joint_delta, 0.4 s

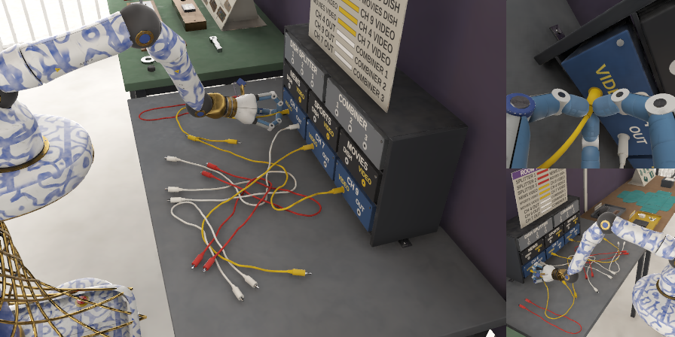R joints -3 70 17 90 15 -56 38, 764 129 868, 96 0 -28, 14 -86 49, 7, tips 0 -11 132, 9 6 132, -11 6 132. Torso joints 572. Base. Camera 317 -1067 1628, 23 76 -60, 96 -29 -1

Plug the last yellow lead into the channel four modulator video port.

R500502499490500505499515t500493501i507503500m494503501 B500500500
